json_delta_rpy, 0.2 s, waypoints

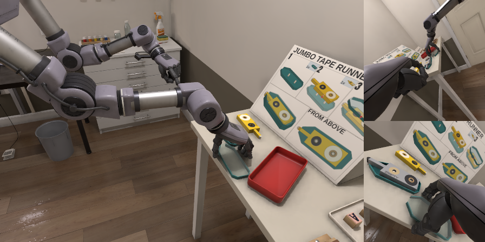R 658 -233 15, 0 0 -100, 100 8 0, 78, tips 15 0 124, 25 93 125, 5 93 126, -15 93 122, -37 92 108. L 539 136 84, 18 -29 -94, -49 80 -34, 0, tips 33 -78 94, 26 -110 122, 5 -40 64, -11 -37 59, -27 -36 54. Base. Camera 390 -730 518, 18 80 -58, 98 -22 0

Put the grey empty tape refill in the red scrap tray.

{"right": {"position": {"x": 0.0, "y": 0.0, "z": 1.0}, "grip": 0.79, "thumb": {"thumb_x": 0.0, "thumb_y": 1.0, "thumb_z": 0.0}, "index": {"index_x": 0.0, "index_y": -0.5, "index_z": 0.0}, "middle": {"middle_x": 0.0, "middle_y": -1.0, "middle_z": 0.0}, "ring": {"ring_x": 0.3, "ring_y": -0.2, "ring_z": 0.0}, "little": {"little_x": 0.1, "little_y": -0.5, "little_z": 0.6}}, "left": {"thumb": {"thumb_x": 0.0, "thumb_y": 0.1, "thumb_z": 0.0}, "index": {"index_x": -0.1, "index_y": 0.0, "index_z": 0.0}, "middle": {"middle_x": 0.0, "middle_y": 0.0, "middle_z": -0.1}, "ring": {"ring_x": 0.2, "ring_y": 0.0, "ring_z": -0.1}, "little": {"little_x": 0.1, "little_y": 0.1, "little_z": 0.0}}}
